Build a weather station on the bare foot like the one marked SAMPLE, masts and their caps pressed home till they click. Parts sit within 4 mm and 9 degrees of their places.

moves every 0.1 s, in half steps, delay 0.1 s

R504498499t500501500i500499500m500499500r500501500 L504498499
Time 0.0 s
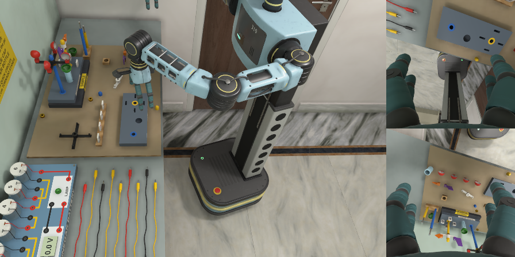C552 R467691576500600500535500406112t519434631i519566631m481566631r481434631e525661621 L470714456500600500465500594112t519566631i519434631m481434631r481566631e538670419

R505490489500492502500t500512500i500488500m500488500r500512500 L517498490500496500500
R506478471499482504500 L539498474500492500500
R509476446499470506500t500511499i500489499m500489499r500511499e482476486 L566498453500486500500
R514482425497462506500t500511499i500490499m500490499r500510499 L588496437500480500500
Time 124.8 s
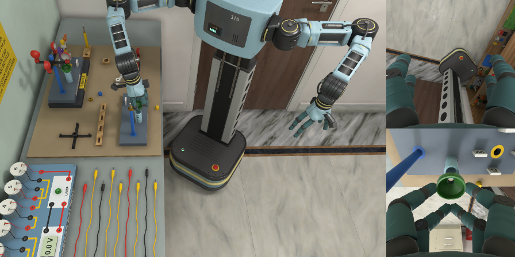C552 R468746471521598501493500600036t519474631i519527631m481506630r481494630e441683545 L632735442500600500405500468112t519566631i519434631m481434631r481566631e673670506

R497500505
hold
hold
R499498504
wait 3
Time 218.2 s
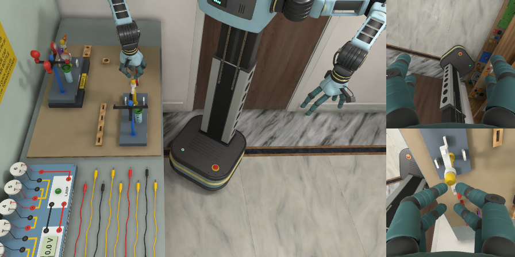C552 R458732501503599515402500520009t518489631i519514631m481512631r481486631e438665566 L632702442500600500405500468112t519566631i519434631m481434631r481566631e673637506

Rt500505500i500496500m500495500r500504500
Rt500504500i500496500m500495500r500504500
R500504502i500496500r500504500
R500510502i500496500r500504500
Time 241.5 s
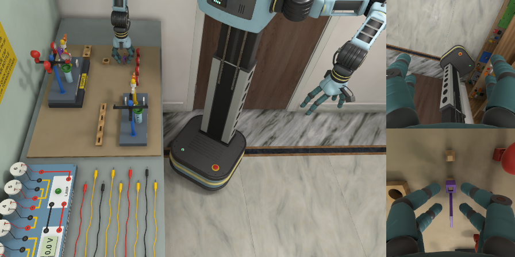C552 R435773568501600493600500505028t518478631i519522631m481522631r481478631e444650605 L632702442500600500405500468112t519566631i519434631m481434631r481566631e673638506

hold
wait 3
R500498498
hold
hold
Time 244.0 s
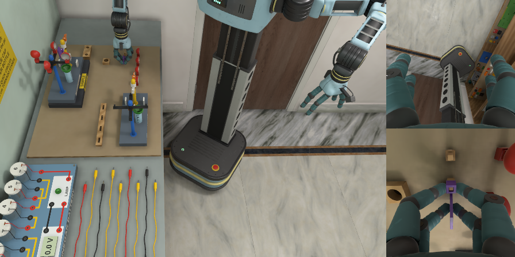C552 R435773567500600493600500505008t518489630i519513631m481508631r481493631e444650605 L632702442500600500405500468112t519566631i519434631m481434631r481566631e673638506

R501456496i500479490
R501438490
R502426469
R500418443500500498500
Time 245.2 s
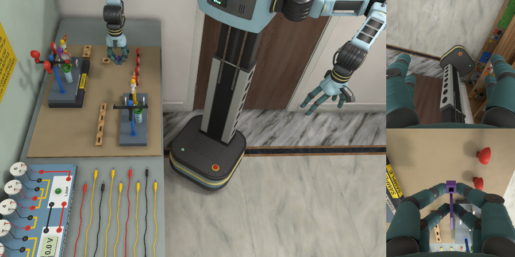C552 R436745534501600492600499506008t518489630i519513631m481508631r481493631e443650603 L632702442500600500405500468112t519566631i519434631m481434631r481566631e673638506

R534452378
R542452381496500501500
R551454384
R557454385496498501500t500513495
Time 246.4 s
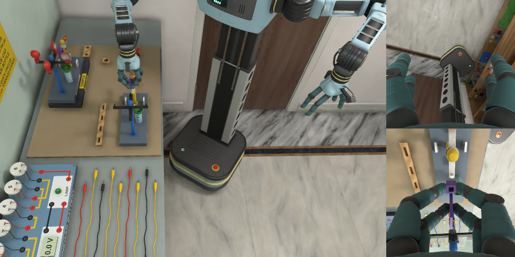C552 R457730482503599489600498506008t518489631i519513631m481508631r481493631e446683564 L632702442500600500405500468112t519566631i519434631m481434631r481566631e673638506

hold
R499502504498500500500
hold
hold
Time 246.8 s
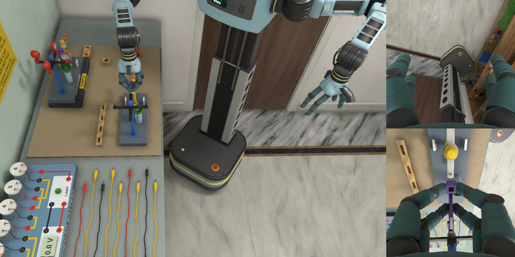C552 R457732481503599488600498507008t518489631i519513631m481508631r481493631e446684563 L632702442500600500405500468112t519566631i519434631m481434631r481566631e673638506

R501510504496500501500
R501520506494500501500
R501526506494500501500
R499524506494500501500
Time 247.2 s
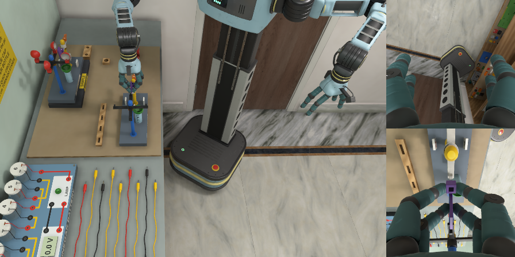C552 R457733481502599487600499507008t518489631i519513631m481508631r481493631e446684565 L632702442500600500405500468112t519566631i519434631m481434631r481566631e673638506

R499516504
hold
hold
hold
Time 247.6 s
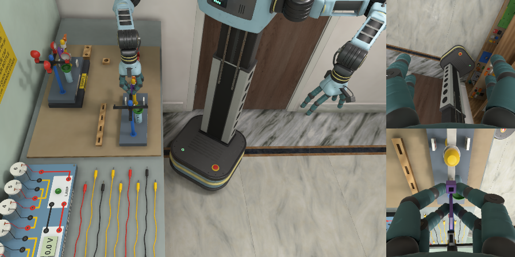C552 R457737482502599484600499507008t518489631i519513631m481508631r481493631e446685566 L632702442500600500405500468112t519566631i519434631m481434631r481566631e673638506

hold
hold
hold
R501498504
hold
R501500504
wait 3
R500500500
R500504500
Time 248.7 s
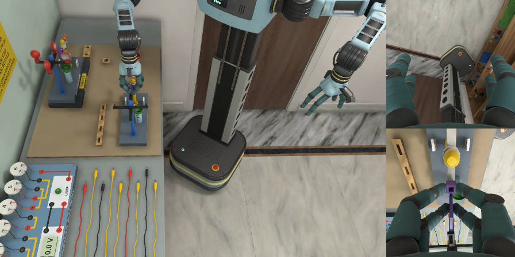C552 R457737482502599484600499507008t518489631i519513631m481508631r481493631e446685567 L632702442500600500405500468112t519566631i519434631m481434631r481566631e673638506

R500506500500502502500
R500506500
R500506502
hold
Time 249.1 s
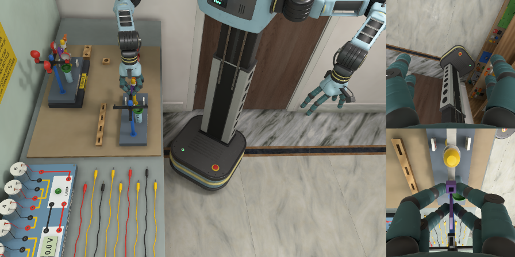C552 R457738482501599484600500506008t518489631i519513631m481508631r481493631e447685566 L632702442500600500405500468112t519566631i519434631m481434631r481566631e673638506

R501504504
hold
R501504504
hold
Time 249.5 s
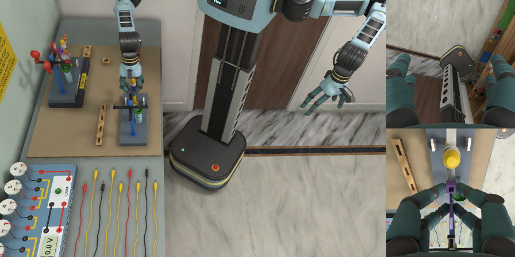C552 R457739482501599484600500506008t518489631i519513631m481508631r481493631e447685566 L632702442500600500405500468112t519566631i519434631m481434631r481566631e673638506

R501504504
R500504502
hold
R500502502
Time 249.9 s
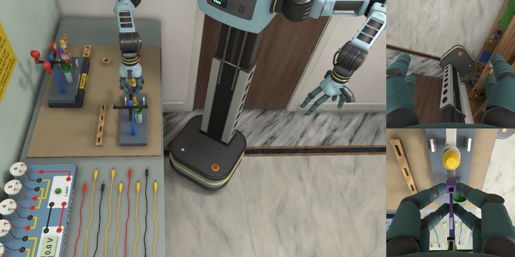C552 R457739482501599484600500506008t518489631i519513631m481508631r481493631e447686566 L632702442500600500405500468112t519566631i519434631m481434631r481566631e673638506

hold
hold
R500508502
R500516502
hold
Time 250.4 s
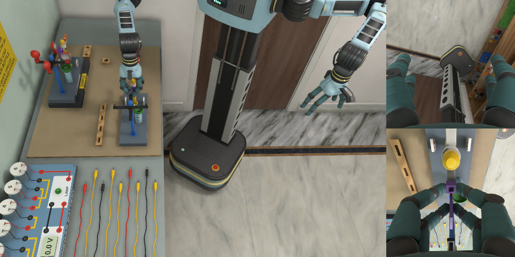C552 R457740482501599484600500506008t518489631i519513631m481508631r481493631e447686566 L632702442500600500405500468112t519566631i519434631m481434631r481566631e673638506

hold
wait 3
Rt500506497i500489495m500489494r500512494
Rt500501500i500501500m500499500r500499500
Rt500498500i500502500m500502500r500498500
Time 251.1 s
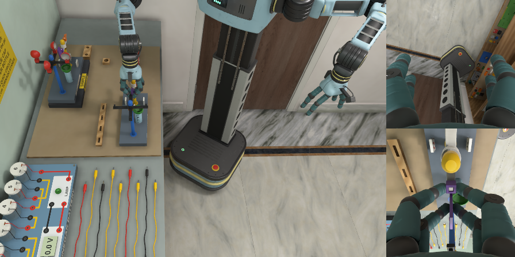C552 R457742482501599484600500506009t518488631i519513631m481508631r481493631e448686566 L632702442500600500405500468112t519566631i519434631m481434631r481566631e673638506

Rt500496500i500504500m500504500r500496500
Rt500489500i500510500m500513500r500486500
Rt500487500i500513500m500516499r500484499
Rt500492500i500507500m500512500r500488500
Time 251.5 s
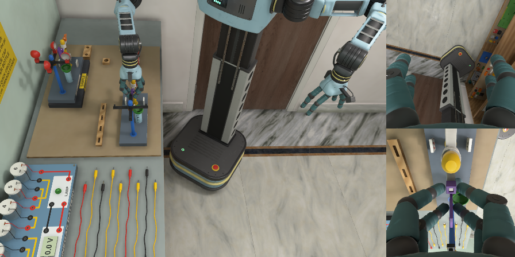C552 R457742482501599484600500506019t518483631i519518631m481513631r481488631e448686566 L632702442500600500405500468112t519566631i519434631m481434631r481566631e673638506

Ri500502500m500506500
hold
Rr500499500
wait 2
R498490502
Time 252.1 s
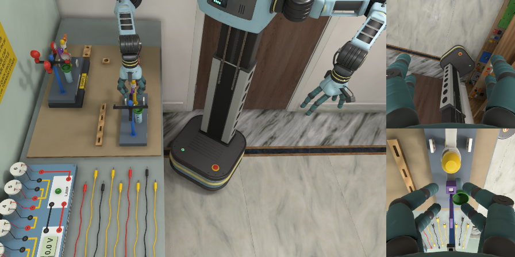C552 R457742482501599484600500506034t518475631i519525631m481525631r481476631e448686566 L632702442500600500405500468112t519566631i519434631m481434631r481566631e673638506

R498476502
R500458502
R500444502
R500438512
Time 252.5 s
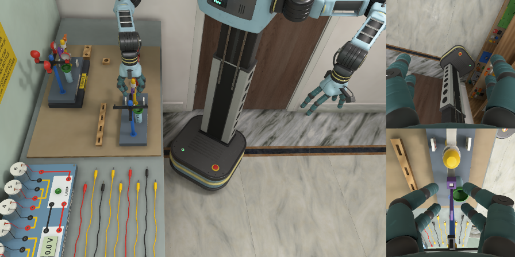C552 R457737482501599484600500506034t518475631i519525631m481525631r481476631e447685566 L632702442500600500405500468112t519566631i519434631m481434631r481566631e673638506

R500436526
R497456555502500500500
R496488589504498499500
R494518616506498499500
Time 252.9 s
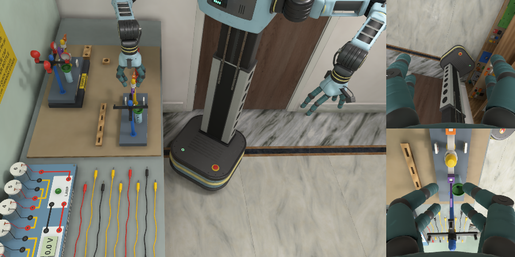C552 R457728487501599484600500506034t518475631i519525631m481525631r481476631e445682569 L632702442500600500405500468112t519566631i519434631m481434631r481566631e673638506

R494538630506498499500
R494552632506500499500
R496564630508500499500
R496574618508500499500
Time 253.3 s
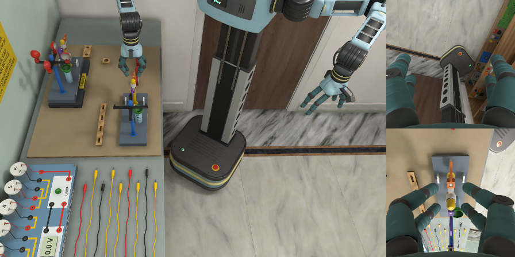C552 R456735508501599487600500506034t518475631i519525631m481525631r481476631e442674587 L632702442500600500405500468112t519566631i519434631m481434631r481566631e673638506

R497584599508500501500
R498590577
R499588555506500501500
R499578535
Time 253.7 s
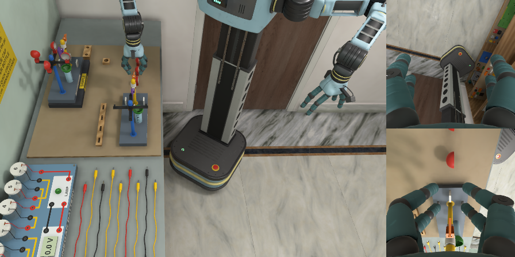C552 R456749523500600491600500506034t518475631i519525631m481525631r481476631e443665598 L632702442500600500405500468112t519566631i519434631m481434631r481566631e673638506

R500564518
R501544508
R501524504
hold
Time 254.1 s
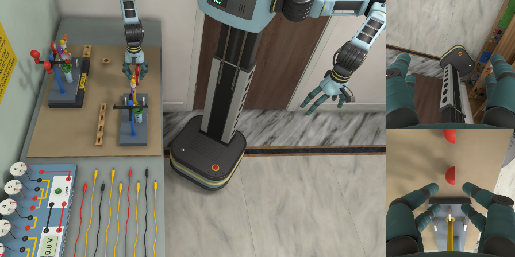C552 R455759526500600493600500506034t518475631i519525631m481525631r481476631e444669598 L632702442500600500405500468112t519566631i519434631m481434631r481566631e673638506

hold
hold
R500524502
R500550502502498500500
R500568502e512542482
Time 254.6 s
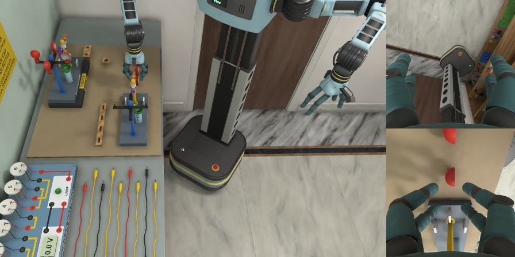C552 R455761526500600493600500506034t518475631i519525631m481525631r481476631e445671597 L632702442500600500405500468112t519566631i519434631m481434631r481566631e673638506

R500570500e512540482
R500560500
R502548502
R502528502
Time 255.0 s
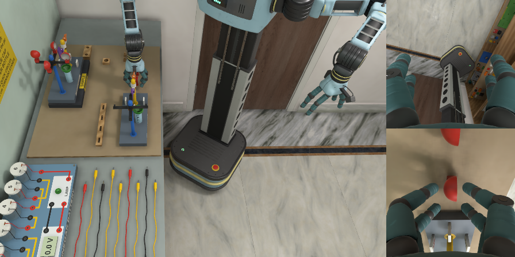C552 R455772526501600494600500507034t518475631i519525631m481525631r481476631e447677595 L632702442500600500405500468112t519566631i519434631m481434631r481566631e673638506

hold
hold
hold
R500500502
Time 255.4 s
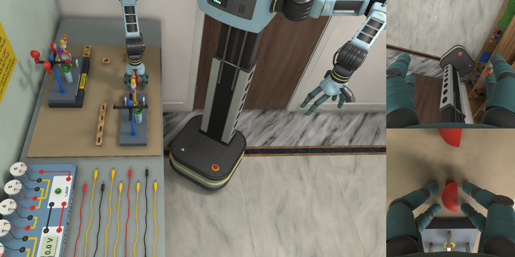C552 R455776526500600494600500507034t518475631i519525631m481525631r481476631e448680594 L632702442500600500405500468112t519566631i519434631m481434631r481566631e673638506

hold
Rt500504500i500495500m500495500r500505500
hold
Rt500504500i500495500m500495500r500505500
Rt500504500i500495500m500495500r500505500
Rt500504500i500495500m500495500r500505500
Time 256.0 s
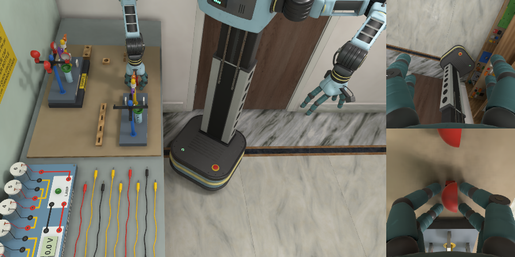C552 R455776526500600494600500507024t518479631i519520631m481520631r481481631e448680594 L632702442500600500405500468112t519566631i519434631m481434631r481566631e673638506

Rt500504500i500495500m500495500r500505500
Rt500504500i500495500m500495500r500505500
Rt500504500i500495500m500495500r500505500
Rt500504500i500495500m500495500r500505500
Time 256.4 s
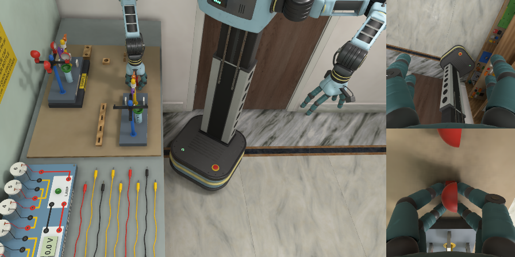C552 R455776526500600494600500507014t518484631i519514631m481514631r481486631e448680594 L632702442500600500405500468112t519566631i519434631m481434631r481566631e673638506

Rt500504500i500501500m500495500r500505500
Rt500499500i500501500m500495500r500505500
Rm500495500r500505500
Rt500502499i500497499m500498499r500502499
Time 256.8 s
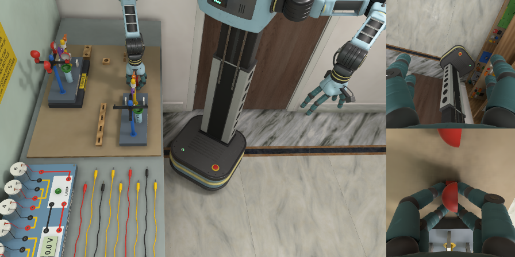C552 R455776526500600494600500507013t518486631i519515631m481508631r481492631e448680594 L632702442500600500405500468112t519566631i519434631m481434631r481566631e673638506

Rt500508498i500489496m500492496r500508496
Rt500513495i500481492m500484491r500516491
Rt500515493i500477488m500480488r500520488
R500490502
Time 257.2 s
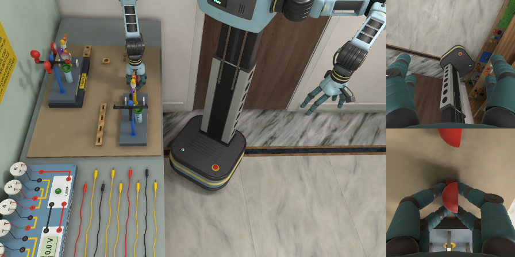C552 R455776526500600494600500507009t518488631i519513631m481506630r481495630e448680594 L632702442500600500405500468112t519566631i519434631m481434631r481566631e673638506

R500474502
R500452502
R500432502i500478489
R500410500
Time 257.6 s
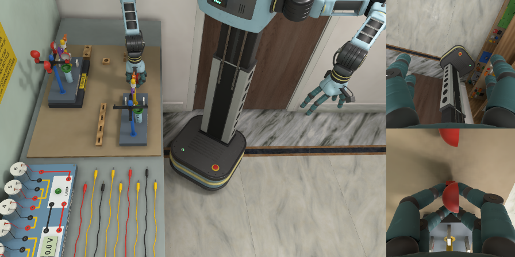C552 R455771527500600494600500507008t518488630i519513631m481505630r481495630e447678595 L632702442500600500405500468112t519566631i519434631m481434631r481566631e673638506

R500388500
R500372500
R500362500
R501360494
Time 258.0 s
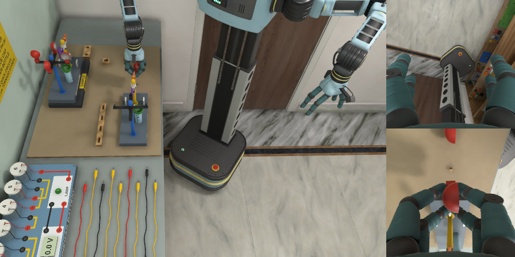C552 R455752526500600493600501507008t518488630i519513631m481505630r481495630e444667598 L632702442500600500405500468112t519566631i519434631m481434631r481566631e673638506

R502360484
R503370461
R505382435
R506404408
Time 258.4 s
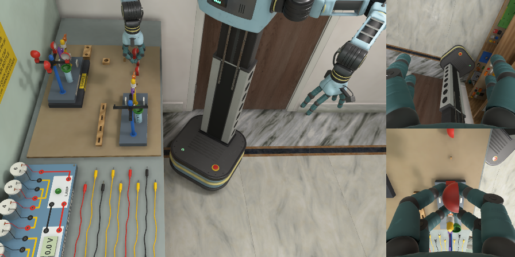C552 R456730523500600493600501507008t518488630i519513631m481505630r481495630e442656599 L632702442500600500405500468112t519566631i519434631m481434631r481566631e673638506

R507426388
R507448372
R510462363
R511470361
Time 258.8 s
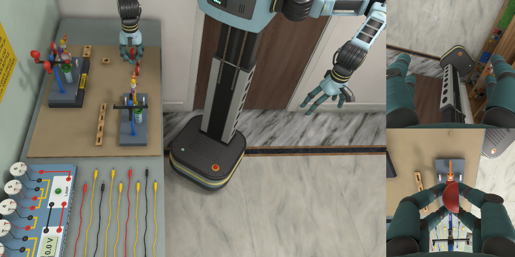C552 R456718504501600494600500507008t518488630i519513631m481505630r481495630e441671585 L632702442500600500405500468112t519566631i519434631m481434631r481566631e673638506

R511472361
R512474365
R511478371
R508486384
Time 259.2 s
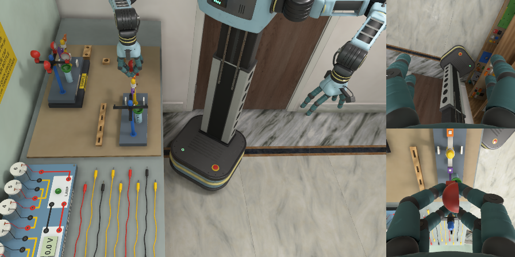C552 R458713481501600495600499507008t518488630i519513631m481505630r481495630e444679559 L632702442500600500405500468112t519566631i519434631m481434631r481566631e673638506

R506498398
R504512425
R502526455
R501528480
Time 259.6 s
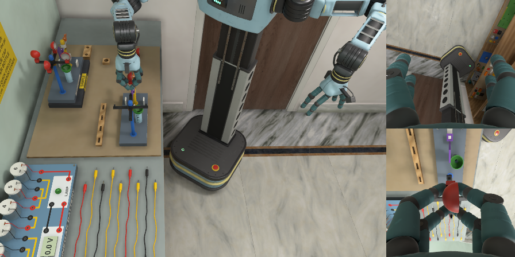C552 R459713464501600495600499507008t518488630i519513631m481505630r481495630e450677542 L632702442500600500405500468112t519566631i519434631m481434631r481566631e673638506

hold
hold
R498502502
hold
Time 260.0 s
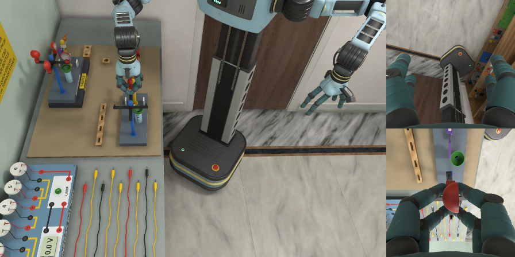C552 R459716463501600494600500507008t518488630i519513631m481505630r481495630e451678540 L632702442500600500405500468112t519566631i519434631m481434631r481566631e673638506

hold
hold
R499514504
R497526505502498498500
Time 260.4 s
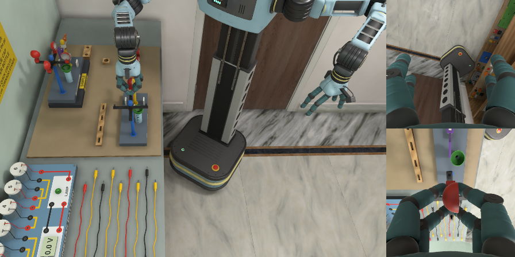C552 R459717462500600494600500507008t518488630i519513631m481505630r481495630e451678540 L632702442500600500405500468112t519566631i519434631m481434631r481566631e673638506

R496534503504496497500
R496532503504496497500
hold
hold
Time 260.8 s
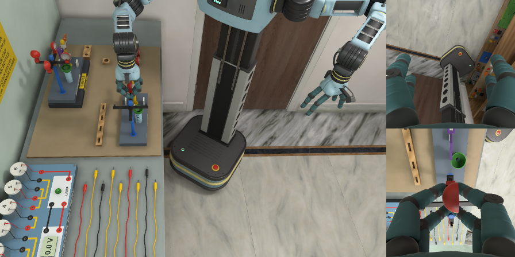C552 R459722462502600496600499509008t518488630i519513631m481505630r481495630e452679540 L632702442500600500405500468112t519566631i519434631m481434631r481566631e673638506

hold
R499500504
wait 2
R498502502
R500504502500498498500
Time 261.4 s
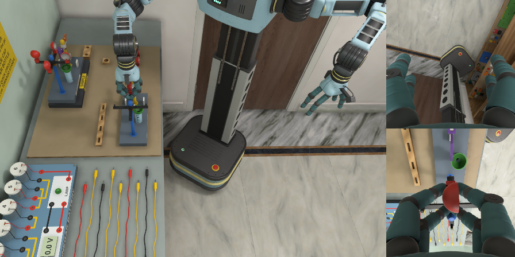C552 R458723462502600496600499509008t518488630i519513631m481505630r481495630e452680541 L632702442500600500405500468112t519566631i519434631m481434631r481566631e673638506

R501506504
R501506504
hold
R498504502
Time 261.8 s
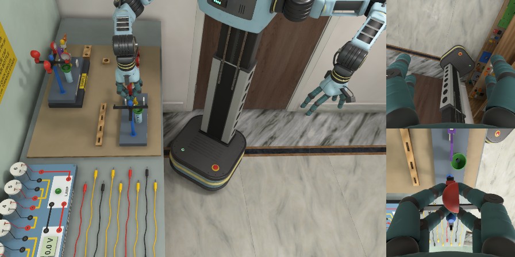C552 R459724462503600496599498510008t518488630i519513631m481505630r481495630e452680541 L632702442500600500405500468112t519566631i519434631m481434631r481566631e673638506

hold
R500502500
R500502502
R500504502
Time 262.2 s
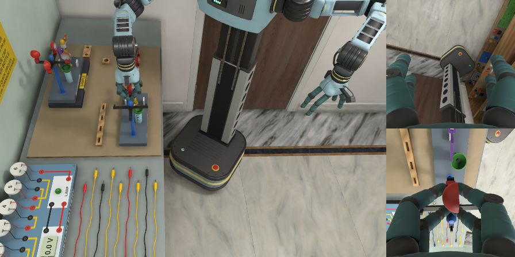C552 R459724462503600496599498510008t518488630i519513631m481505630r481495630e452680541 L632702442500600500405500468112t519566631i519434631m481434631r481566631e673638506

R499506504
R499506504
hold
hold
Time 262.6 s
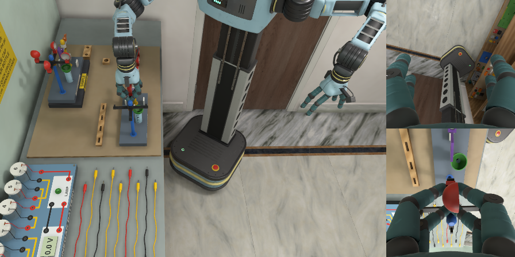C552 R459725462503600496599498510008t518488630i519513631m481505630r481495630e452680541 L632702442500600500405500468112t519566631i519434631m481434631r481566631e673638506

hold
R502506502500504500500
R503510504500508500500
R503510504500508500500
hold
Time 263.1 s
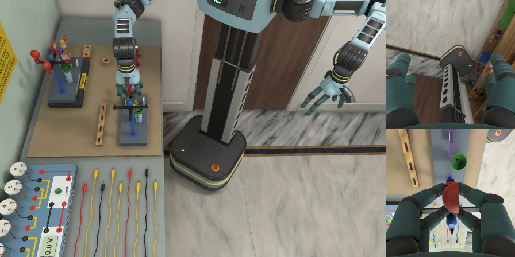C552 R459726462503600496600498508008t518488630i519513631m481505630r481495630e453681541 L632702442500600500405500468112t519566631i519434631m481434631r481566631e673638506

hold
hold
hold
Re486474498
Re474454500
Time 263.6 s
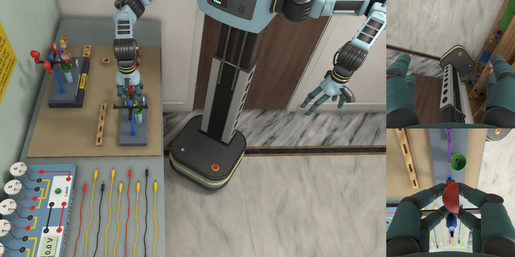C552 R459727462502600496600498506008t518488630i519513631m481505630r481495630e453681541 L632702442500600500405500468112t519566631i519434631m481434631r481566631e673638506

Re465434499
Re467428496
Re473426494
Re479426491
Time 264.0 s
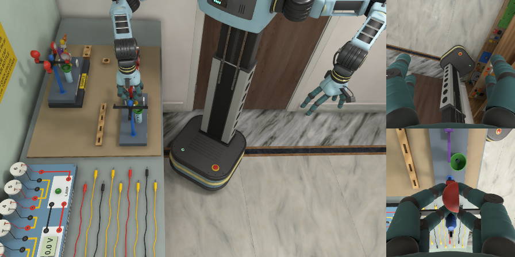C552 R459727462502600496600498506008t518488630i519513631m481505630r481495630e448672541 L632702442500600500405500468112t519566631i519434631m481434631r481566631e673638506

Re484426490
Re490432487
hold
Rt500513494i500477488
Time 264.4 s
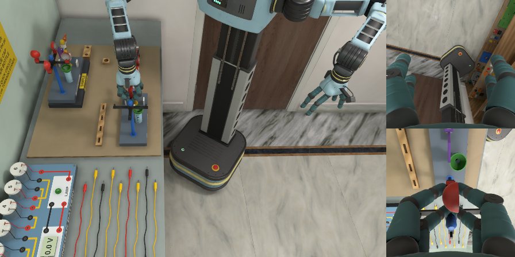C552 R459727462502600495600498506008t518488630i519513631m481505630r481495630e445660539 L632702442500600500405500468112t519566631i519434631m481434631r481566631e673638506

hold
hold
hold
Rt500507498i500488495m500490495r500510495
Rt501500500i500501500m500499500r500499500
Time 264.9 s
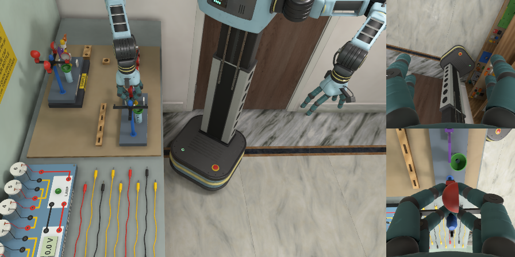C552 R459727462503600496600498506008t518488630i519512631m481505630r481495630e445657539 L632702442500600500405500468112t519566631i519434631m481434631r481566631e673638506

Rt500498500i500502500m500502500r500498500
Rt500496500i500504500m500504500r500496500
Rt500489500i500510500m500514500r500487500
Rt500488500i500511500m500515501r500485501
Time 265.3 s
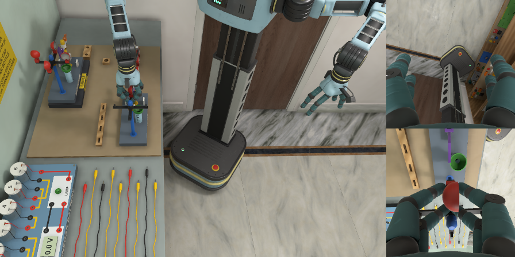C552 R459727462503600496600498506014t518486631i519515631m481508630r481492630e445657539 L632702442500600500405500468112t519566631i519434631m481434631r481566631e673638506

Rt500493500i500507500m500513501r500487501
hold
Rm500504500r500496500
hold
